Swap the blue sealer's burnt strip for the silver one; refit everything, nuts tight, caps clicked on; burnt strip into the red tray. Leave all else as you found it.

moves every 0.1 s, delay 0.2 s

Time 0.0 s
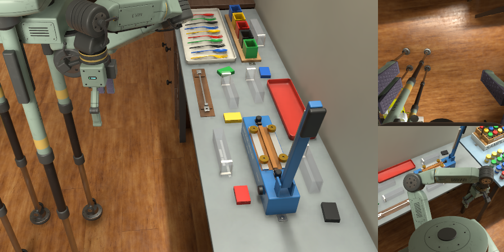C541 R445667464500600500500500400120e488636538

hold
B501498501
B503493502
B507486504
B511480507
B514474509
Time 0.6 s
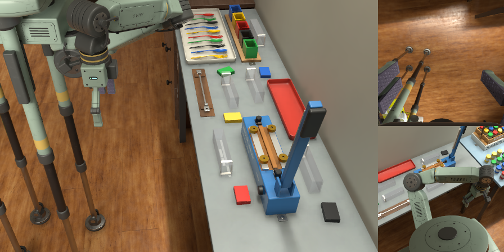C541 R446667463500600500501500400120e488636537

B516468511
B519464512
B520462513
B521460513
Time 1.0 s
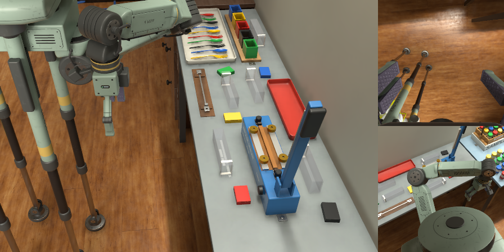C541 R456667452500600500504500400120e496636527

B521459513
B521459513
B520462513
B519465513
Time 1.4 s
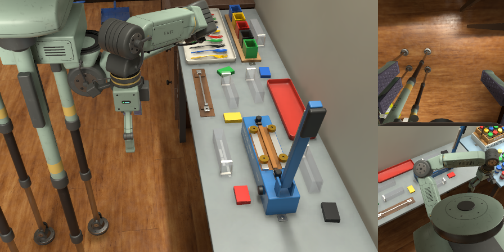C541 R468667440500600500507500400120e503636518

B516470510
B514474508
B511479507
B507486505
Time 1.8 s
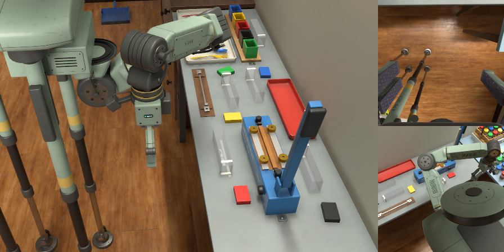C541 R480667429500600500511500401120e514636507

B504493503
hold
hold
hold
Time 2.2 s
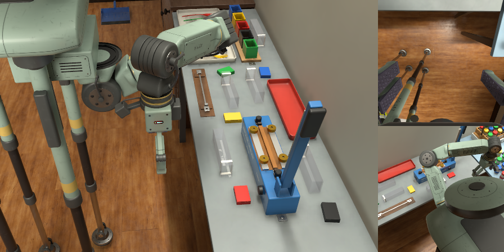C541 R483667426500600500512500401120e517636505

hold
hold
R504502504500501500460
R509504510500503500460
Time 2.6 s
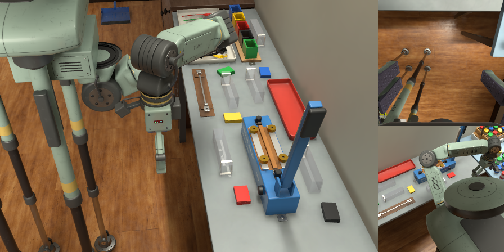C541 R483667426500600500512500401120e516636505

R518507519500507500460
R527510527500510500460
R533513533500512500460e504520539
R536514536500513500460e494508551
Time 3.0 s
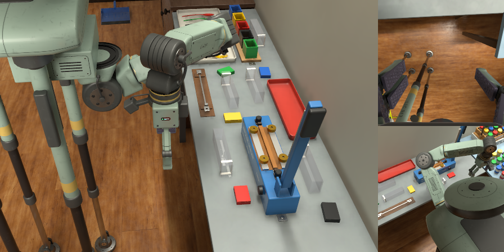C541 R489669432500600500505500400102e518640509

R538515538500513500460e488503553
R538515539501514500460e485502550
R537515538501514500463e484504545
R537514537500514499500e484507541
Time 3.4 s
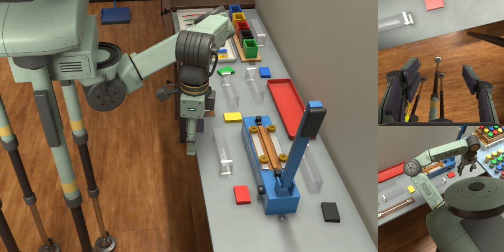C541 R504676447499600499486499401065e517645529

R537514538500514499500e484508537
R537515539501514499500e482506534
R536514537501513500500e480501530
R538514538500514500500e483506527
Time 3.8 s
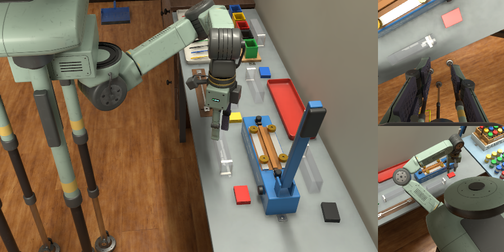C541 R520682464500600499466499406033e510649547

R538514538500514499500e484506524
R538515538500514499500e486505519
R534514535501513499500e490508515
R529512529500511499500
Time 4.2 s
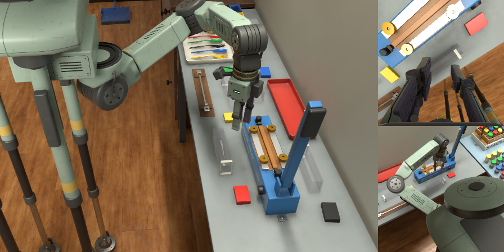C541 R536688480500600500448499415033e503651559

R520511520500507499500
R512508512501504499500
R505504504501502500500
hold
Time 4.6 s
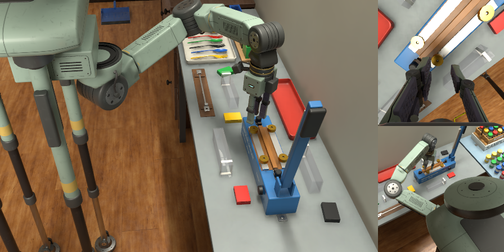C541 R547694491500600500436500423033e500656565

hold
hold
hold
R500504500500503499500
R500509500500506499500
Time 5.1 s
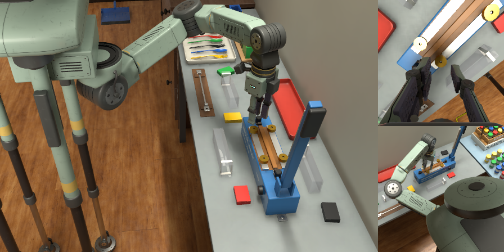C541 R548694491500600500436500423033e500656565

R500515501500509500500
R500519501500510500500
R499518500500507500500
R499515500500504500500
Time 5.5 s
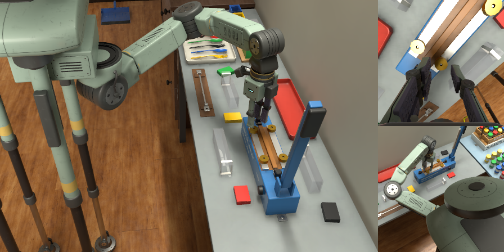C541 R548699492500600500428500430033e501659565

R500512500
R500509500
R500505500
hold
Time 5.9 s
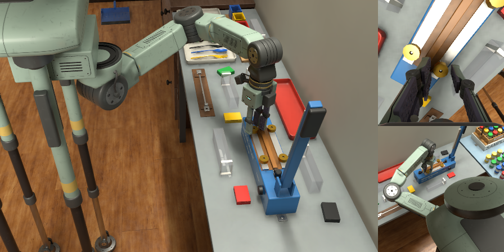C541 R547705492500600500425500434033e501663566

hold
R500500500500500500481
hold
hold
hold
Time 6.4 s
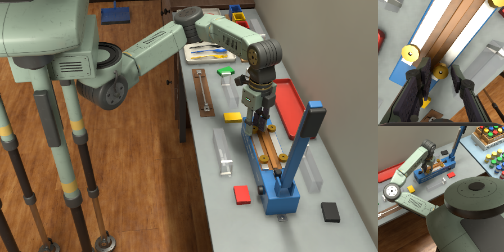C541 R547705492500600500425500434028e501664567

hold
hold
hold
hold
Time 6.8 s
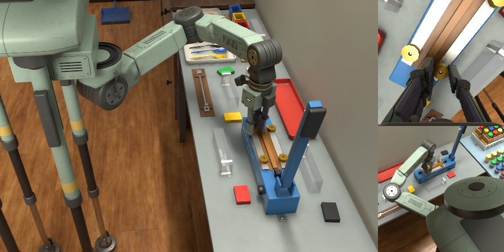C541 R547705492500600500425500434023e501664567

hold
hold
R500500500500483500500
R500500500500465500500
R501500500500452500500
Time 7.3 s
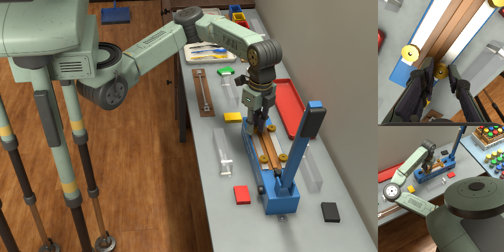C541 R547705492500600500431500428023e501663567

R501500500500445500500
R501500500500442500500
R500500500500442500500
R500500500500441500500
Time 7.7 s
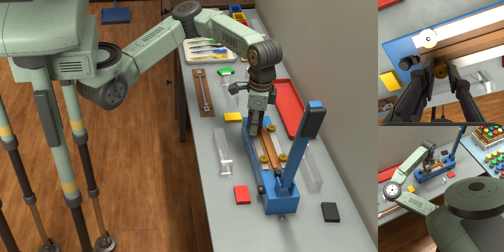C541 R547705492500600500490500400023e499659567

R500500500500442500500e493479498
R500500500500440500500
R500500500500440500500e497492499
R500500500500440500500e499498500
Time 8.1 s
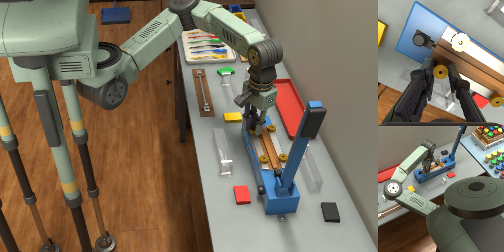C541 R548705492500600500576500435023e496649566

R500500500500441500500e500501500
R500500500500440500500e500500500
R500500499500441500500e499498500
R500500499500442500500e500500500
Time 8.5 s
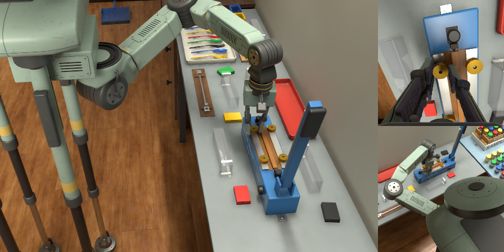C541 R548705492500600500598500518023e496649566

R500500499500442500500e499497499
R500500499500441500500e501502500
R500500499500441500500e500500500
R500500499500441500500e502505501
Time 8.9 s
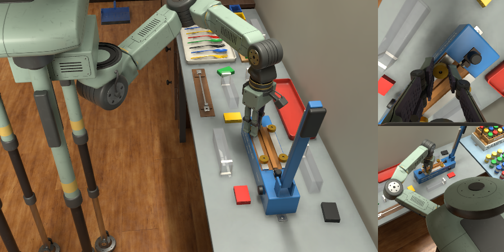C541 R547705492500600500560500580023e496648566

R500500499500442499500
R500500499500442500500e501501500
R501500499500442500500e501501499
R501500499500441500500e501500499
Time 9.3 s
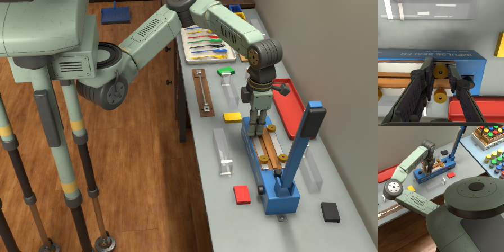C541 R547705492500600500478500597023e495648566

R501500499500441500500e501500499
R501500499500441500500e500497499
R501500499500441500500e501502500
R501500499500448500500
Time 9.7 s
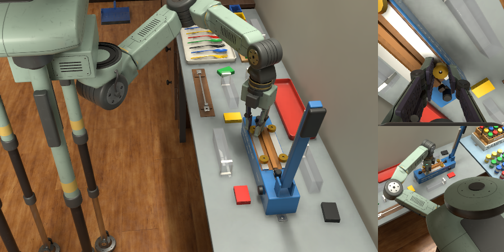C541 R547705492500600500407500536023e495648566

R501500499500459500510e498493498
R501500500500475500509
hold
hold
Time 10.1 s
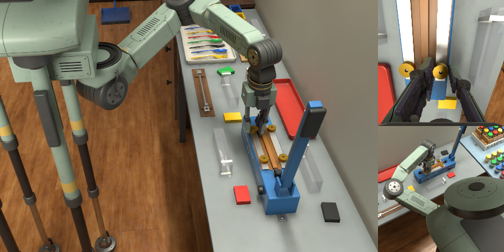C541 R547705492500600500403500477030e495646565

hold
hold
R500500500500523500500
R500500500500547500500
R500500500500558500500
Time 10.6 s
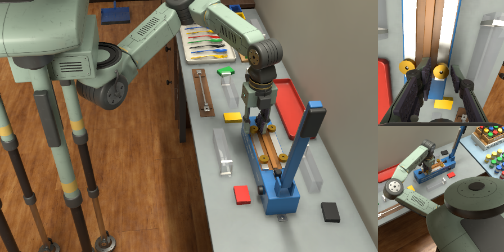C541 R548705492500600500403500476032e495646565

R500500500500560500500e508521502
R500500499500561500500
R500501500500562500500
R500501500500560499500
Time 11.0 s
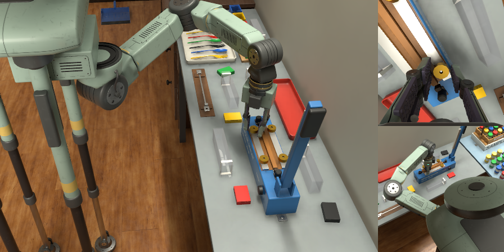C541 R547705492500600500420500560032e498656567

R500500500500560499500e501504500
R500500500500562500500
R500500500501561500500e501501499
R500500500500561500500e499495499
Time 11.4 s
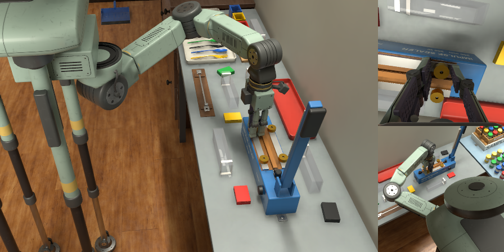C541 R547705492500600500485500599032e499659567

R500500500500560500500
R500500500500561500500e500499500
R500501500500562500500e499497500
R500499500500561500500
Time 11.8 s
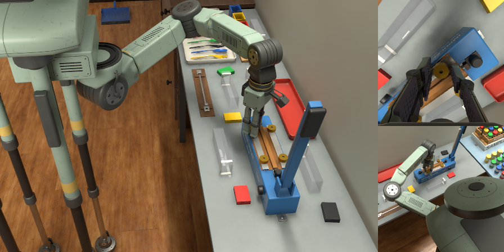C541 R547705492500600500567500574032e499659567

R500499500500560500500e500500500
R501500500500561500500e500500500
R500500500500562500500e500500500
R500501500500561500500e499498500
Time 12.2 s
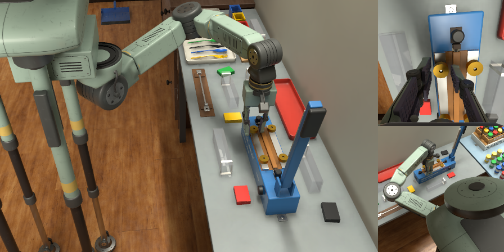C541 R548705492500600500598500481032e499659567

R500500500500561500500
R500500500500559500500e501502500
R500500500500555500482e499497500
R500500500500535500500
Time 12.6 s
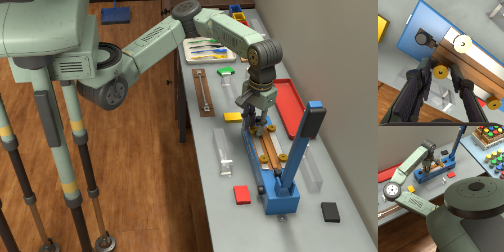C541 R547705492500600500548500412032e499660567

R500500500
R500500500500502500500
hold
hold
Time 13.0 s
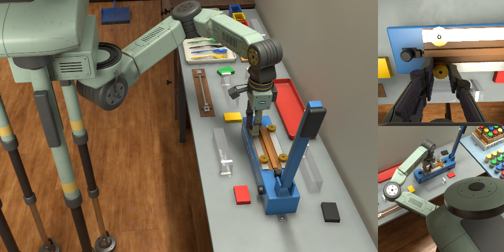C541 R547705492500600500508500400024e499659567

R500500500500496500500
R500500500500476500500
R500500500500454500500
R500500500500443500500
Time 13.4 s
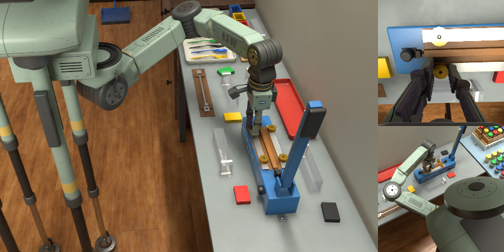C541 R547705492500600500513500401023e499658567

R500500500500440500500
R500500500500440500500e493478497
R500500500500440500500e496487498
R500500500500439500500e499495499
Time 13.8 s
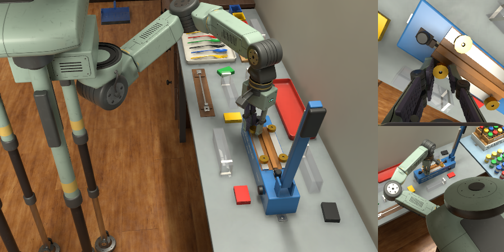C541 R548705492500600500576500435023e497653566

R500500500500438500500e499496499
R500500499500438500500e500500500
R500500499500439500500e500501500
R500500499500439500500e501502500
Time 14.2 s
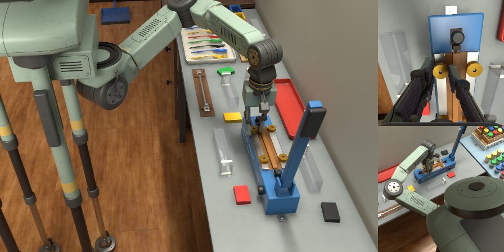C541 R548705492500600500596500528023e496648566

R500500499500440500500
R500500499500438500500e500501501
R500500499500440499500e500501501
R500500499500440499500e502505501
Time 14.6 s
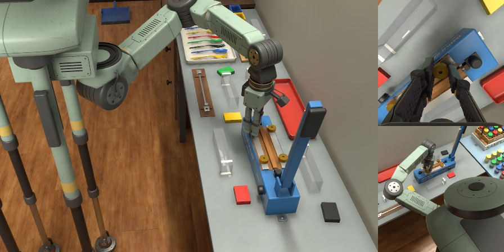C541 R547705492500600500537500593023e496648566

R501500499500438500500e500500500
R501500499499439500500e501503500
R501500499500439500500e499498500
R501500499500439499500e501501500
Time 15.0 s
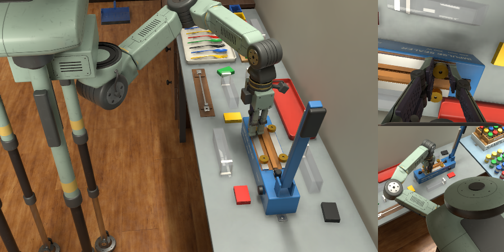C541 R547705492499600500451500587023e496649566

R501500499500440499500e500500500
R501500499500441500500
R501500499500445500510
R501500500500465500509
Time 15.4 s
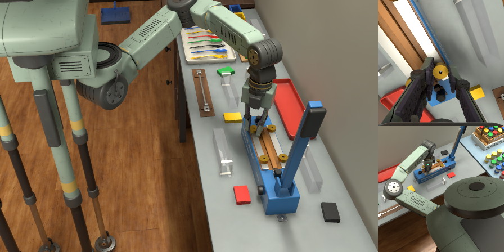C541 R547705492500600500401500517023e495647565

R501500500
hold
hold
hold
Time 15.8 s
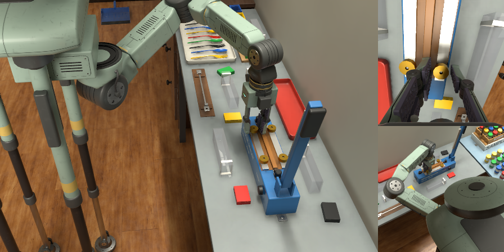C541 R548705492500600500403500475032e494644564

R500500500500524500500
R500500500500547500500
R500500500500557500500e507522505
R500500500500559500500
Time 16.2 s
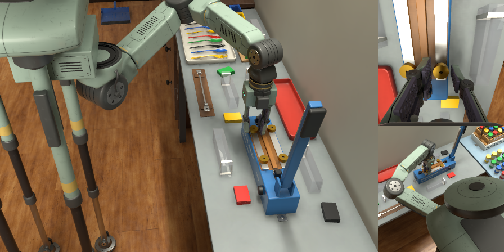C541 R547705492500600500400500499032e495645565

R500500500500561500500
R500500500500561500500
R500500500500561500500
R500501500500561500500
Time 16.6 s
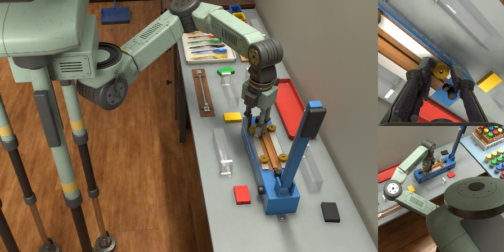C541 R547705492500600500444500583032e498655566

R500501500500562500500e501505501
R500500500500560500500
R500499500500561500500e500500500
R500500500500560500500e499497500
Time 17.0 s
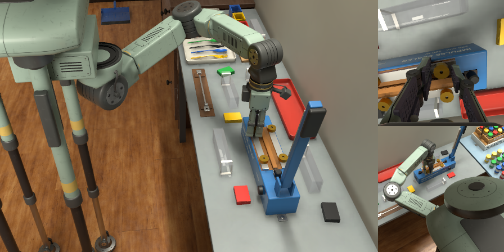C541 R547705492500600500519500598032e499659567

R500500500500560500500
R500500500500561500500e499497500
R501501500500560500500
R500500500500560500500e501505501
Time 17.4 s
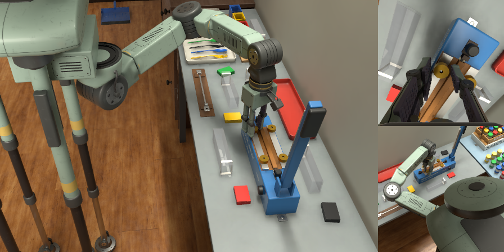C541 R547705492500600500589500546032e500659567

R500500500500560500500e499498500
R500500500500561500500
R500500500500562500500e500500500
R500500500500562500500e499496500
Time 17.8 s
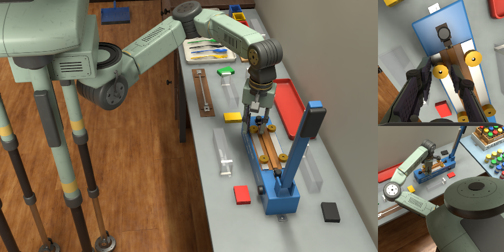C541 R547705492500600500587500451032e499659567

R500500500500559500500
R500500500500554500482e501503500
R500500500500533500500
R500500500500513500500
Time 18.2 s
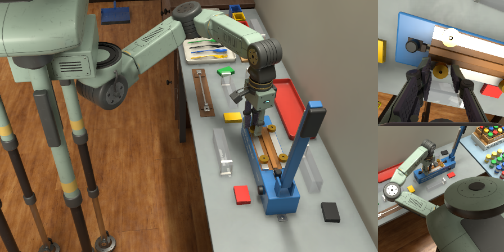C541 R548705492500600500519500402031e500660567

R500500500
hold
hold
R500500500500496500500
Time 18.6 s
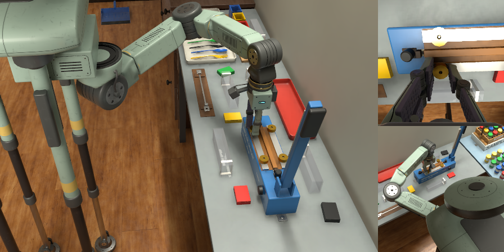C541 R548705492500600500507500400023e500660567

R500500500500476500500
R500500500500454500500
R500500500500443500500e494480498
R500500500500440500500
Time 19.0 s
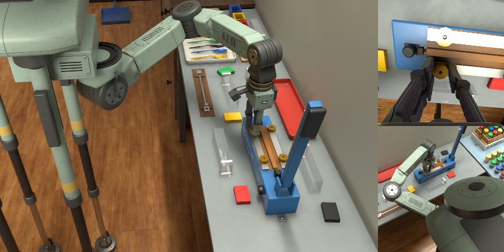C541 R548705492500600500531500405023e499659567

R500500500500439500500
R500500500500439500500
R500500500500439500500e498494499
R500500499500439500500
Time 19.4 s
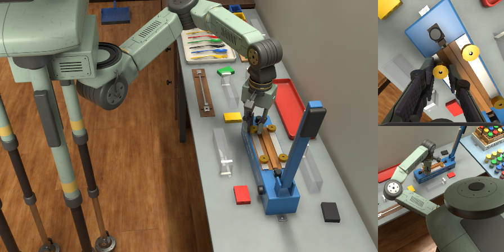C541 R548705492500600500596500473023e496649566

R500500499500440500500e501503501
R500500499500440500500
R500500499499439500500e501503501
R500500499499438500500e500502501
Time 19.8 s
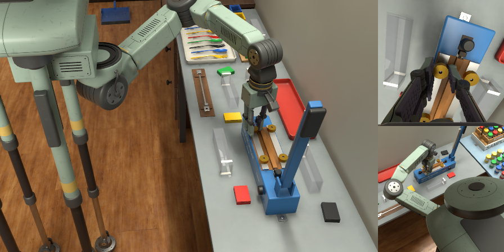C541 R548705492500600501587500548023e496648566

R500500499500439500500e501504501
R500500499500439500500e500500500
R500500499500440500500e500499500
R501500499500439499500e500500500
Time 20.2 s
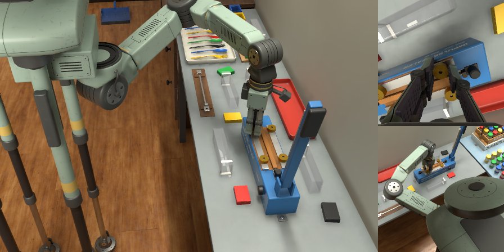C541 R547705492499600500505500600023e496649566

R501500499500438499500e500501500
R501500499500439500500e501501499
R501500499500438500500e501501500
R501500499500438500500e501502500
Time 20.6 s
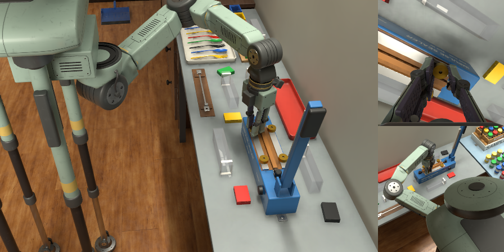C541 R547705492500600500434500575023e496648566

R501500499500441500500
R501500499500446500510e496487497
R501500500500466500509
R501500500500487500500
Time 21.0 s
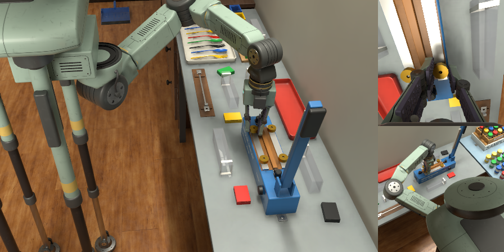C541 R547705492500600500401500487024e495646565

hold
hold
hold
R500500500500523500500
R500500500500547500500
